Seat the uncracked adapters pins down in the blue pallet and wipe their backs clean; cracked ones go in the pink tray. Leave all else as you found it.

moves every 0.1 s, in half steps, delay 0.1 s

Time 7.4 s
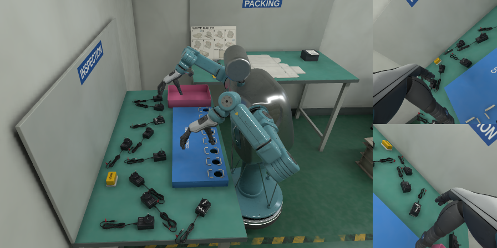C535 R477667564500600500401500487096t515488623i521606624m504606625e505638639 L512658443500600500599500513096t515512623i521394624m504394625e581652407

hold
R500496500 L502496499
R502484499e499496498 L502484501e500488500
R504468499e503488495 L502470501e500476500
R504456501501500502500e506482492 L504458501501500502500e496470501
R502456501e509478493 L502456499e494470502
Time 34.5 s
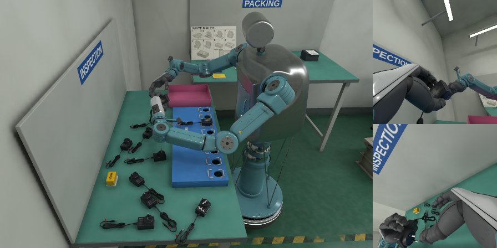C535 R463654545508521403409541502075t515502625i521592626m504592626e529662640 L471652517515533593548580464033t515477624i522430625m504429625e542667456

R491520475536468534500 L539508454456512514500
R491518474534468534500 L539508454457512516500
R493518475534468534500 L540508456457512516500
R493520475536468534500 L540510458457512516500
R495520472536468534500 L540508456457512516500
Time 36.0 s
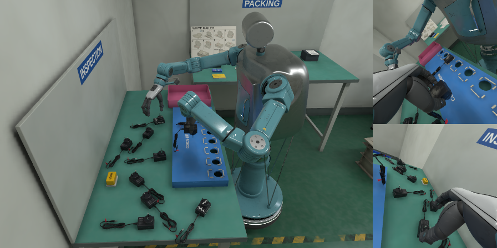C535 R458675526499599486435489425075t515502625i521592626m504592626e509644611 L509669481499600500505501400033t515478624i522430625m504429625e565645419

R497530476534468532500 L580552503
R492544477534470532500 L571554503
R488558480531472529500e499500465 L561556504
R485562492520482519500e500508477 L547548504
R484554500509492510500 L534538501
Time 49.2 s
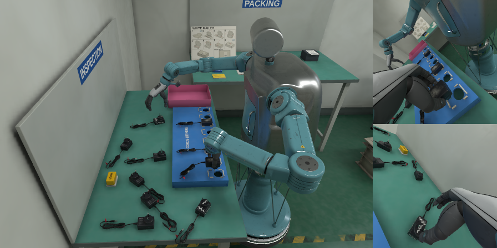C535 R459686555501600499408501461076t515501624i521592625m504592626e531646617 L531684444499600501505501400033t515477624i520430625m504429626e587631379

R501536502 L518522499
R500512500500500500500
L500500500
hold
R500500500
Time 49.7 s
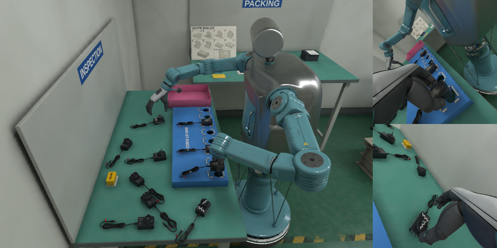C535 R459691555500600500408500460076t515501624i521592625m504592626e532648617 L533687444499600501505501400033t515477624i520430625m504429626e589629378

hold
R500510500 L498504501
R500528500 L496510501
R500544500 L497516503
R500550500 L499518502
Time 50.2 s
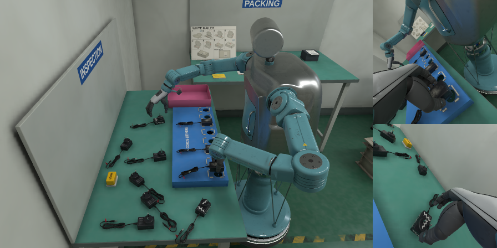C535 R459696555500600500408500460076t515501624i521592625m504592626e533650616 L532689444499600501505501400033t515477624i520430625m504429626e588631378

R500546500 L500516500
R500540500 L500514500
R500526500 L500512500
R500512500
R500502500
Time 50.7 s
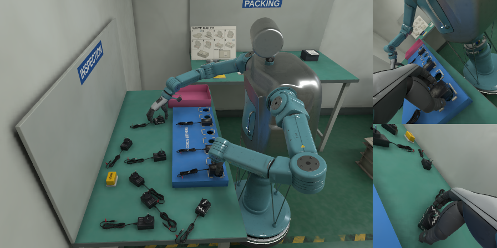C535 R459705555500600500408500460076t515501624i521592625m504592626e534654615 L532693444499600501505501400033t515477624i520430625m504429626e587632379

hold
hold
Rt500505500i500494500m501495500 L502500499
Rt500511500i500489500m501489500 L502504499
Rt500512500i500488500m500488500 L502506499
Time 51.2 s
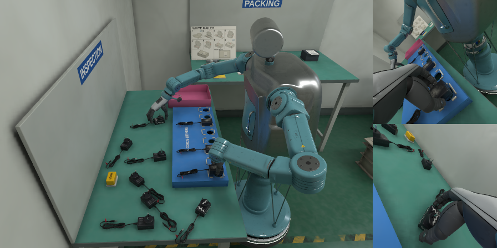C535 R459705555500600500408500460067t515505624i521587625m504588626e534654615 L533693444499600501505501400033t515477624i520430625m504429626e588632379

Rt500511500i500489500m500488500 L500508500
Rt500498500i500499500m500495500 L500510500
Rt500505500i500497500m500499499 L500512500i501518494m499511496
Rt501518498i500491499m500496498 L500512500
Rt502530496i500484498m500493498 L500510500
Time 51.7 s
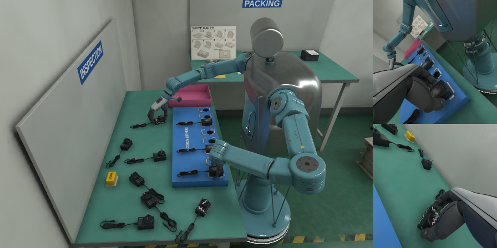C535 R459705555500600500408500460057t515509625i521581626m504581626e534654615 L533695444499600501505501400033t515478624i522430625m504429625e588633379

Rt502530495i499482497m500491498 L500508500
Rt502531494i499479496m500489498 L500506500
Rt502530494m500488498 L500508500
L500500500
hold
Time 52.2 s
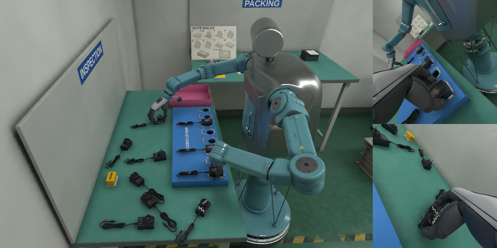C535 R459705555500600500408500460054t515512625i521580625m504581625e534654615 L532697444499600501505501400033t515478624i522430625m503429625e587634379

hold
hold
hold
hold
R500474500 L501500502t501480495i499512497m500507498
R500444500 Lt500494499i500504499m500502499
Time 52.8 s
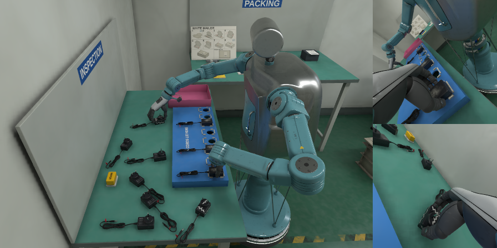C535 R459704555500600500408500460054t515511625i521580625m504581625e533653616 L532696444499600501505501400033t515478624i522430625m503429625e587634379

R501416504 Lt500501500i500499500m500499500
R505404511 L500498500t500501500i500499500m500499500
R517414539500498500500 Lt500501500i500498500m500498500
R527434569500494500500 L500494500t500502500i500498500m500498500
R535450590500494500500 L500474500t500506500i500493500m500494500
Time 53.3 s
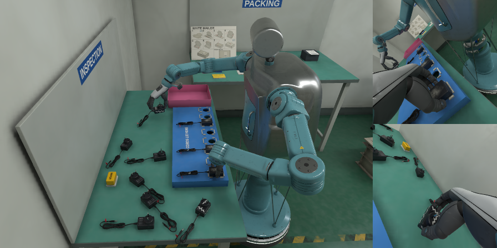C535 R461683561500600500409500459054t515511625i521580625m504581625e536644624 L533696444499600501505501400038t515480624i522428625m503427625e587634379

R539458595499494498500 L496452501498498501500t500511500i500488500m500489500
R539462595499492498500 L478444510498484501500t500514500i499484500m501485500
R538460593500492500500e565460555 L459446524499468498500t500513500i499486500m501486500
R538460593500494500500 L443466532499456498500
R539460595500494500500 L433486535500448500500
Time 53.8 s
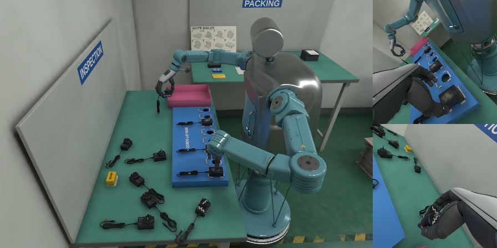C535 R470673583500600500411500454054t515511625i521580625m504581625e549637637 L528685446499600500517500401067t515494625i522412625m504412625e586633379

R539462595499494498500t501530494m501489498 L429496536500446500500
R537460596501494498500 L430496538500446500500
R537462596502494499500 L430496538500444500500
R539462595500494500500 L431494538501444502500
R541466595500494500500 L431496538501446502500
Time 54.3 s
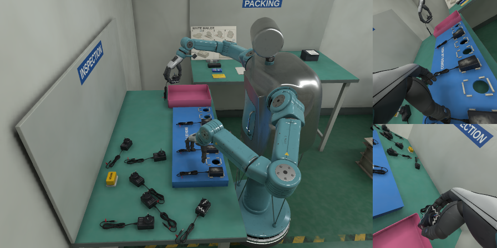C535 R480662609500600500414500449054t515512625i521580625m504581625e566628646 L510683456500600500561500421075t515498624i521408625m504408625e572646385

R539478591500494500500 L430496538500446500500
R539518574499496498500 L430496538500446500500
R538562554499496498500 L431494538500444500500
R537590537 L431496538498444501500
R537598529 L431498538498446501500
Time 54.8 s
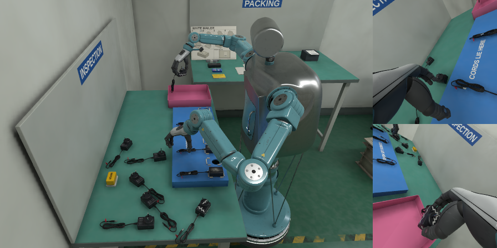C535 R491664630500600499417500445054t515512625i521580625m504581625e580621649 L491681466500600501592500460075t515498624i521408625m504408625e553656399

R545594529 L431498536500446500500
R553588533 L431502536500446500500
R551586534e523494500 L435518535498448501500
R541588528e513510501 L441538533498454501500
R523576516e498512501 L462550521498472501500
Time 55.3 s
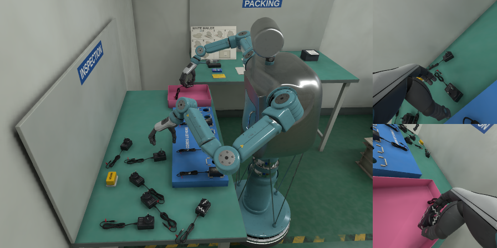C535 R504691639500600499417500445054t515511625i521580625m504581625e589618649 L471683477501600500599499513075t515498624i521408625m504408625e534660425

R512556505502500499500e490510501 L486550508500488500500
R506532500 L498534499500496500500
L499516498
hold
hold
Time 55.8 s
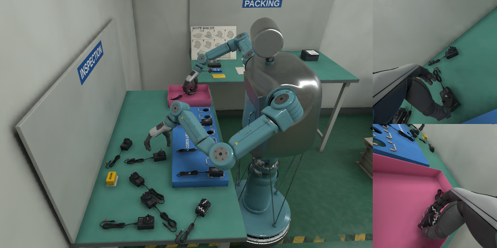C535 R507701641500600500417500445054t515511625i521580625m504581625e587620649 L467691478501600500597499523075t515498624i521408625m504408625e535662428

hold
hold
L500518500
R500500500 L500538500
L500550500
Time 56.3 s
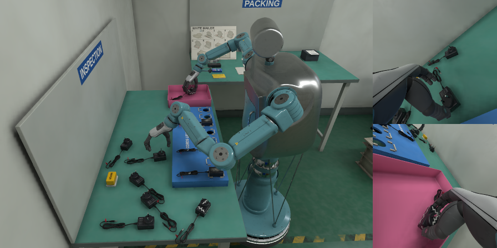C535 R507701641500600500417500445054t515511625i521580625m504581625e587620649 L467692478501600500597499522075t515498624i521408625m504408625e535663428

L500548500e512514497
L500542500
L500534500
L500520500
hold
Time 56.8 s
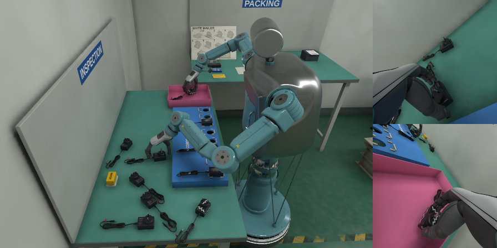C535 R507701641500600500417500445054t515511625i521580625m504581625e587620649 L467704478501600500597499522075t515498624i521408625m504408625e538667428

hold
hold
R500502500 Lt500495500i500507500m500506500
R500506500 Lt500489500i500512500m500511500
R500510500 Lt500488500i500513500m500512500
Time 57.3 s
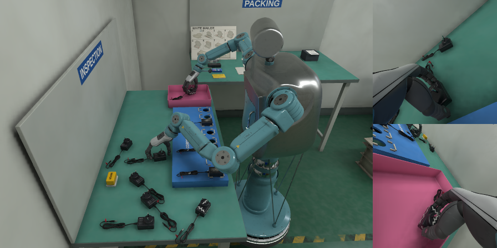C535 R506702641500600500417500445054t515511625i521580625m504581625e587620649 L467705478501600500597499522066t515494625i521414625m504413625e538667428

R500510500 Lt500489500i500506500m500511500
R500510500 Lt500502500i500499500m500501500
R500510500 Lt501490499i499506499m500502499
R500508500 Lt501479497i499514498m500505498
R500500500 Lt502469495i499519498m500509498
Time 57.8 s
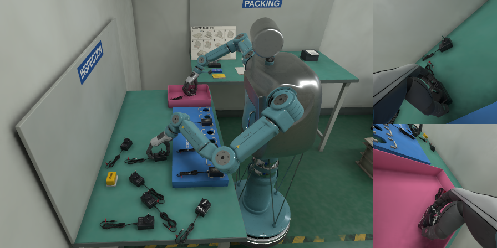C535 R506704641500600500417500445054t515511625i521580625m504581625e586621649 L467705478501600500597499522055t515489624i521419625m504418625e538667428

Lt501471495i500519497m500510498
Lt502470494i500521497m501512498
hold
hold
hold
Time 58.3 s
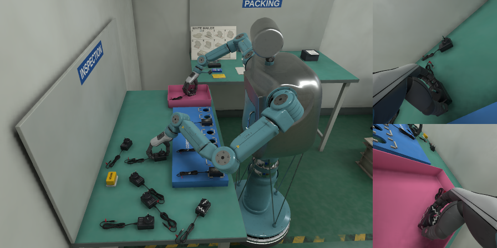C535 R506704641500600500417500445054t515511625i521580625m504581625e586621649 L467705478501600500597499522054t515488624i522420625m504419625e538667428

hold
Rt502529494i500481497m500490498 L500496500
Rt501514498i500491499m500495499 L500482500
R500500500t500499500i499500500m500500501 L500462500
R500498500i500501500m500501500 L500442500502500499500
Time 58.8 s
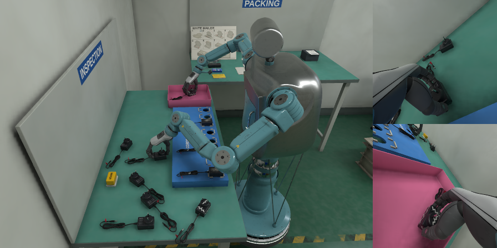C535 R506704641500600500417500445055t515510624i521580625m504581625e586621649 L467702478501600500597499522054t515488624i522420625m505419625e538666428

Rt500499500i500502500m500502500 L501428498506498500500
L509424495516496500500
R500494500 L516428489527494501500
R499470498t501502500i500499500m500499500 L522446488535492501500
R500446492498500501500t501508500i500495500m500497499 L523466487539490500500e529510461
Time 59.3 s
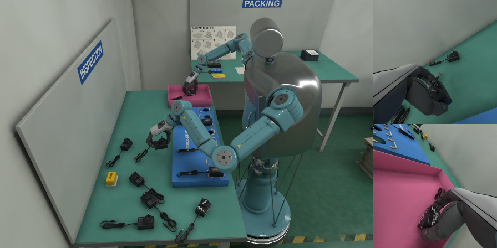C535 R506701641500600500417500445059t515509624i521582625m504583626e587620649 L470683477500598519596495526054t515488624i522420625m505419625e538663423

R499434465494496500500t501514499i500492499m500495499 L523478485541490499500
R497434435487490499500t500501500i500501500m500501500 L523482485541490499500
R494446410483488498500m500502500 L523484487541490499500
R492462396479486498500 L523484487542490501500
R493470392479486498500m500501500 L523486487540490501500
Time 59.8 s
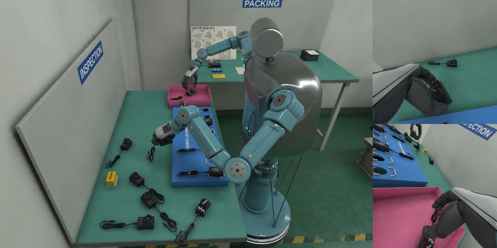C535 R506687625501600491421495440053t515513624i521581625m504582625e590617649 L476678476497586551594485531054t515488624i522420625m505419625e546667415

R493470390479486498500 L524486489539490500500
R493468390479486500500 L524486489541490499500
R493470390477486500500 L523486487541490499500
R493470390477486498500 L526486489542490501500
R493470390479486498500 L526488489542490501500
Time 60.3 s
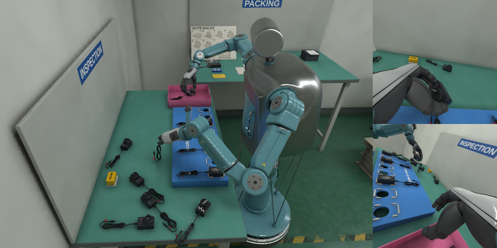C535 R504678592506595470430482431055t515512624i521582625m504582625e581623649 L483672473490558581591472531054t515488624i522420625m505419625e564676408

R491470391479486498500 L524488489539490500500
R491470392479486500500 L523488492539490500500
R493470392479486500500 L523488494542490501500
R493470390477486500500 L525488491542490501500t504470494
R493470390477486498500e430536472 L525488491542490501500
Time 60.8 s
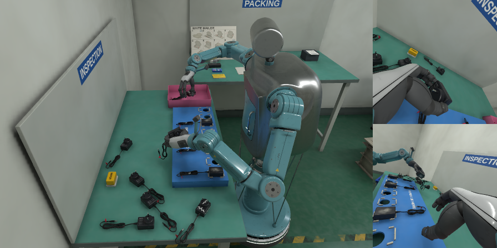C535 R502670565511589455438471427055t515512624i521582625m504582625e570631647 L488668472482528594588463528054t515488624i522420625m505419625e577681408

R491472391479486498500e426532466 L525488493541490499500
R491472391479486500500 L525488493541492499500
R491472391479486500500 L525488493540492501500
R493470390479486498500 L523488494540490501500
R493470390479486500500 L524488496541490499500
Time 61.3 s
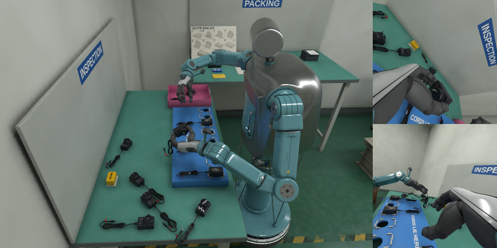C535 R500661532521577440448457426055t515512624i521582625m504582625e547643634 L495663469473487595586453519054t516488625i522420625m505419625e595689416

R491470391477486500500e431530432 L526488497541490499500
R491472391477488498500 L526488495542490501500
R493472390479488500500 L524488497540492501500
R493472390479486500500 L520488499535492501500
R491470391479486500500 L516490498529492500500
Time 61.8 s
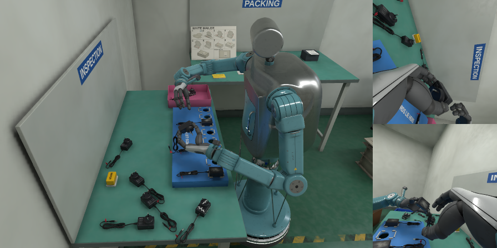C535 R498653502531564429457443430055t515512624i521582625m504582625e530651612 L501658468465454582585449508054t516488625i522420625m505419625e608693428

R495476390479488498500e459526397 L514494498523494500500
R503494391483490498500 L508496500513498501500t501470494
R516512398487494499500
R522526421
R521528447498500501500 L500500500500500500500
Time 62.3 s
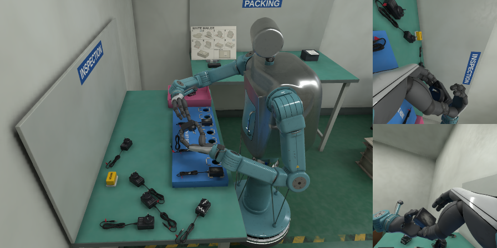C535 R500651476538554425462435435055t515512624i521582625m504582625e524657591 L503657467463446576585448504054t516488625i522420625m505419625e611694432

R513520473
hold
hold
hold
Rt500503500i500497500m500497500
Rt500509500i500492500m500492500
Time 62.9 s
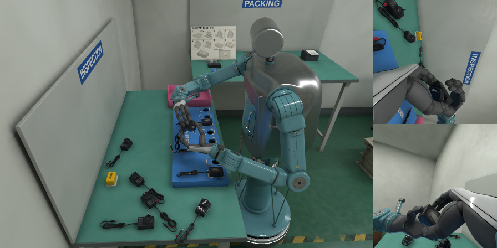C535 R502655471538553424462434435055t515512624i521582625m504582625e524660585 L503657467463446575585448504054t516488624i522420625m505419625e611694432

Rt500512500i500488500m500488500
Rt500512500i500488500m500488500
Rt500507500i500493500m500493500
Rt501506499i500496499m500500499
Rt502517495i500491497m500497498
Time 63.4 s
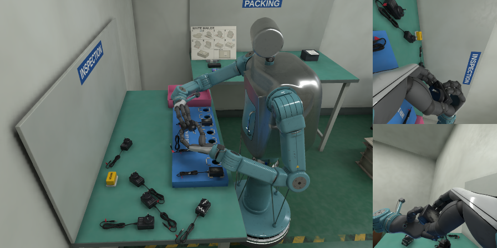C535 R502654471538553424462434435036t515521625i521571626m504572626e524660586 L503657467463446576585448504054t515488624i522420625m505419625e612694432

Rt503527491i499484495m500493497
Ri499483495
Rt502527492i499480495m500489497
Rt502526492
hold
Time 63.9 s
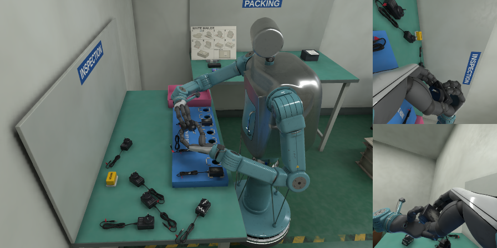C535 R502655471538554424462434435033t515523624i521571625m504572625e524660586 L503657467463446576585448504054t515488624i522420625m505419625e611694432

hold
R500498500 L500498500t502477497i499515498m500508499
R500496500 L500496500t500492500i500505500m500503500
R500496500 L500496500t500501500i500499500m500499500
R500496500 L500496500t500501500i500499500m500499500
R500496500 L500496500t500501500i500498500m500498500
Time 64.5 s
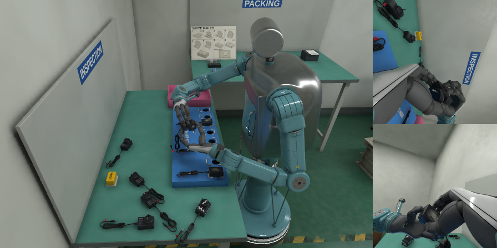C535 R502654471538554424462434435033t515523624i521571625m504571625e524660586 L503657467463446575585448504057t515490625i522418626m504418626e611694432

R499496502 L501500498t500502500i500498500m500498500
R494496514503498503500 L511518478t500505500i500495500m500494500
R489494528508498506500 L516536458495500497500t500507500i500492500m500491500
R491498536518496512500e486456531 L498538449477502492500t500505500i499494500m500494500
R495502535528492517500 L474530451461504486500
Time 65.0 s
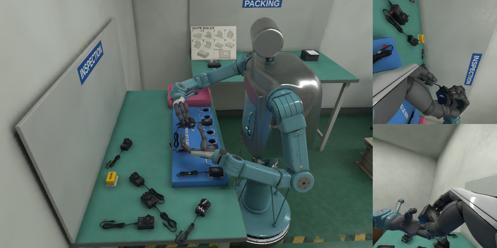C535 R501653477536560429466437430033t515523624i521571625m504571625e522655589 L505662460462452579584446508072t515497625i522410626m504410626e614691427

R496508532532492520500 L456520462450504483500
R500512531533490522500 L449512473447504481500
R502512531533490522500 L444508478445502480500
R502512529534490524500 L444506478445502480500
R502512529535490523500 L444506478445502480500
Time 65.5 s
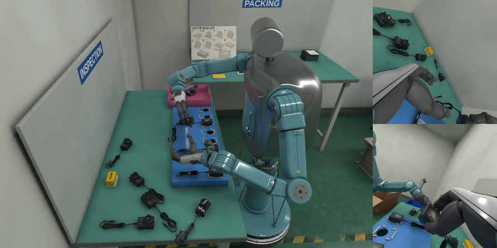C535 R500657485528582451482454413033t515523624i521571625m504571625e519643593 L493667454461496592576442530072t515497625i521410626m504409626e600683407

R502512529535490522500 L445506480445502480500
R502514529533492522500e492444500 L443506482445504482500
R504514528534490524500 L443508482445504482500
R506516529534490524500 L443508482445504480500
R514520527533490522500 L441506483445502480500
